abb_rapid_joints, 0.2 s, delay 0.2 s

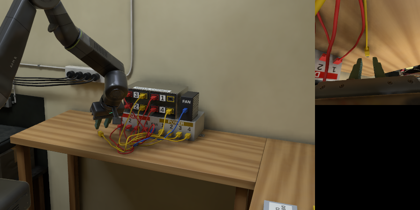R joints 36 40 86 47 55 -107, 514 -225 48, 45 41 -79, -67 74 0, 26. Torso joints 360. Camera -706 -683 494, 94 19 -27, 20 -98 2
MoveAbsJ [36.3,40.4,86.4,46.6,54.9,-106.9], vmax, fine, tool0;
g_MoveTo 25.9;
Set_torso [360.5];

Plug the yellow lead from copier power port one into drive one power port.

MoveAbsJ [36.7,42.1,86.3,48.1,54.7,-109.4], vmax, fine, tool0;
g_MoveTo 22.9;
